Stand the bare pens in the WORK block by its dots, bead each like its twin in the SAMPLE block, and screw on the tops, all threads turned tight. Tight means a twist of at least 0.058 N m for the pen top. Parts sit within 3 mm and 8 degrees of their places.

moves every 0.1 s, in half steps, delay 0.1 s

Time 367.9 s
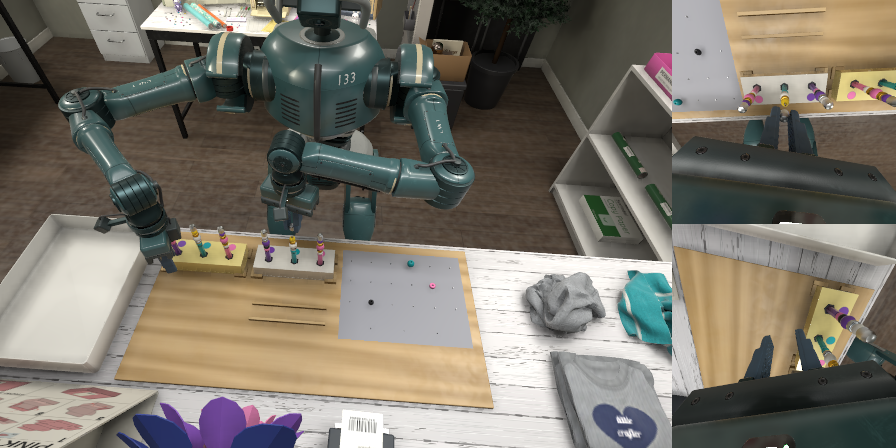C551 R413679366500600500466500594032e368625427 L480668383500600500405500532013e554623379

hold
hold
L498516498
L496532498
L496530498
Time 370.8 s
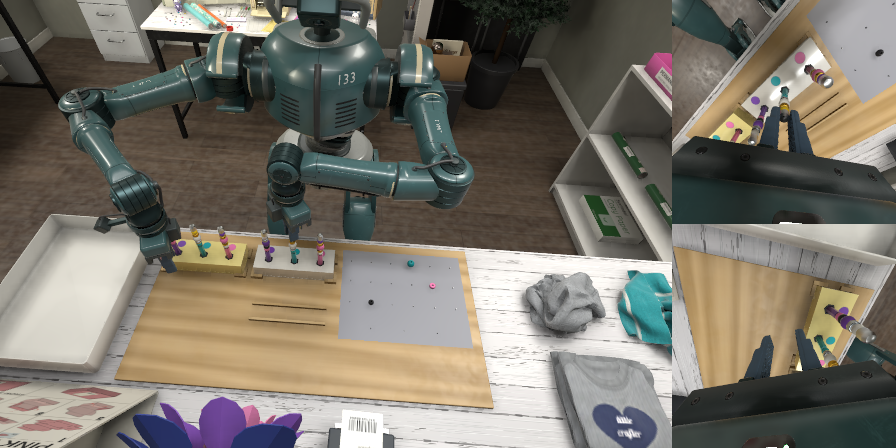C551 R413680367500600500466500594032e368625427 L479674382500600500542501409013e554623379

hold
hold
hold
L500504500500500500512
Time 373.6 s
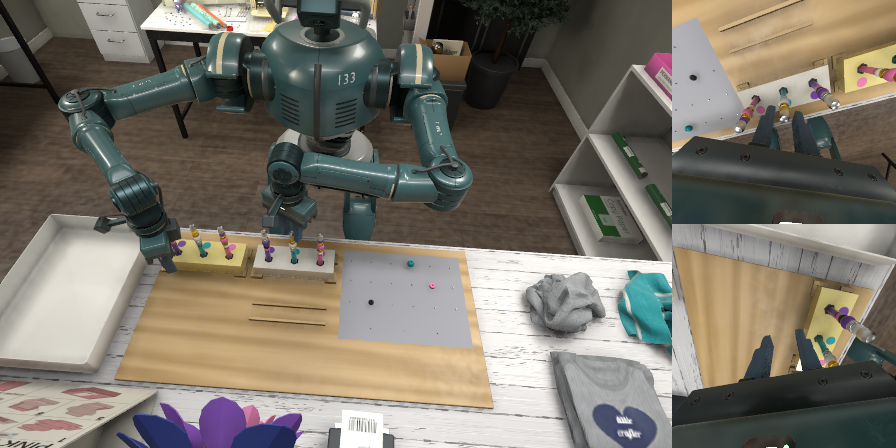C551 R413680366500600500466500594032e368625427 L479674382500600500410500544025e554625379

L500500500502378500500
L500500500502378498500
L500500500502376498500
L500500500500378500500e500510500
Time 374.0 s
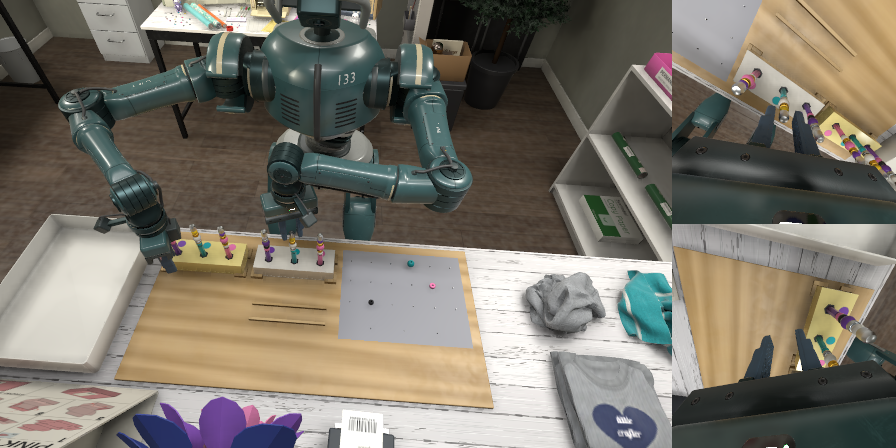C551 R413680366500600500466500594032e368625427 L479674382500600500414500448025e554626379

L500500500500378500500
L500500500502404500500
L500500500502452500500
L500502500500486500500
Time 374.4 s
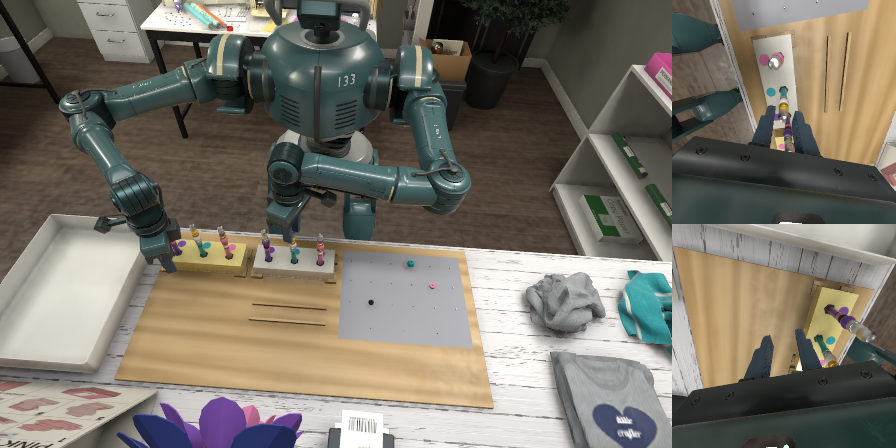C551 R413679366500600500466500594032e368626427 L479674382500600500463500407025e554628379

hold
hold
L500500500500502500484
hold
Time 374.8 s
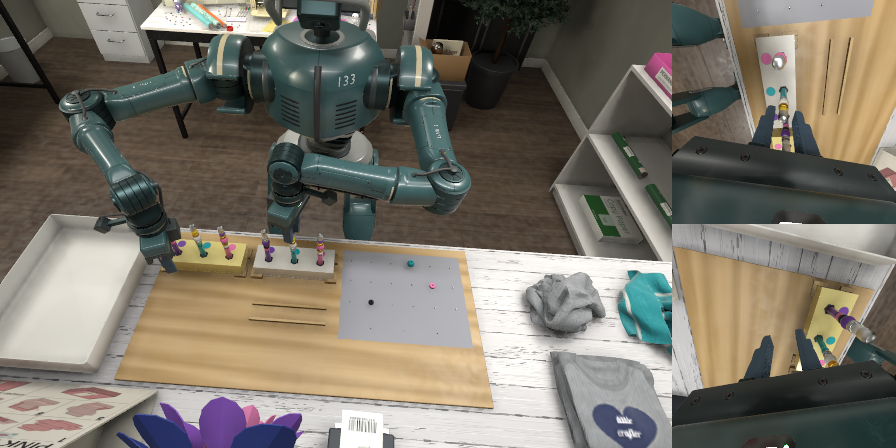C551 R413680366500600500466500594032e368626427 L479674382500600500464500407022e554628379

hold
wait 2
L500500500500500500495
L500500500500526500500
L500502500500574500500
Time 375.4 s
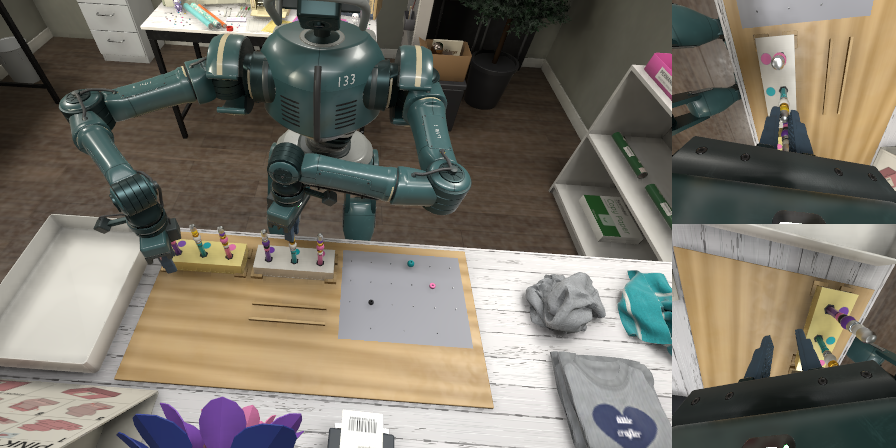C551 R413680366500600500466500594032e368626427 L479674382500600500464500407014e554628379

L500504500498608500500
L500504500498620500500
L500504500498622500500
L500506500500622500500
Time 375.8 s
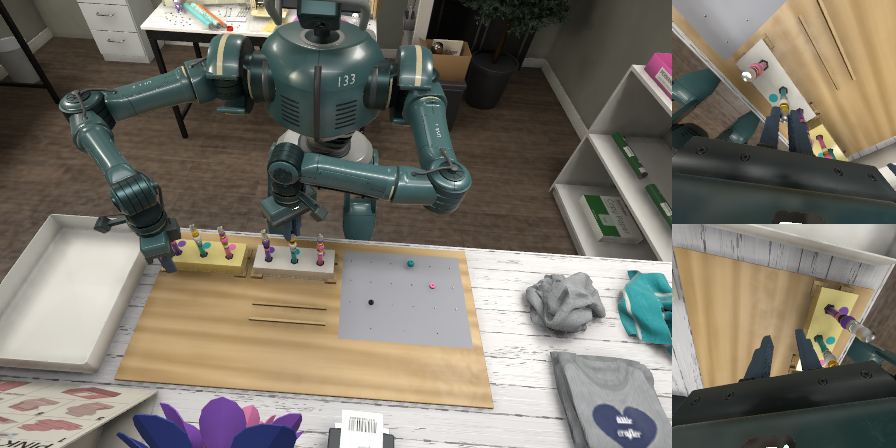C551 R413679367500600500466500594032e368626427 L479674382500600500414500449014e554627379

L500504500498622500500
L500504500498622500500
L500504500498622500500
L500506500500624500500
